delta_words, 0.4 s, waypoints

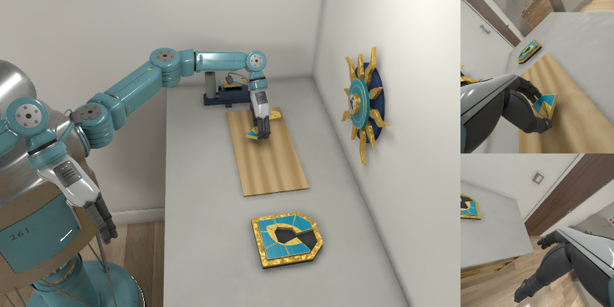R -277 647 490, 0 100 0, 71 0 -71, 96, tips 15 -12 123, 21 106 124, 4 106 125. L 77 917 1043, 0 100 0, -29 -1 96, 46, tips 15 -16 124, 24 -78 125, 6 -76 125. Camera 966, -1 70 71, 100 2 0

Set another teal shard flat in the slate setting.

R right 0 L right 39 up 24 near 144 ccw 27 close 14t500494500i499504499m500502500
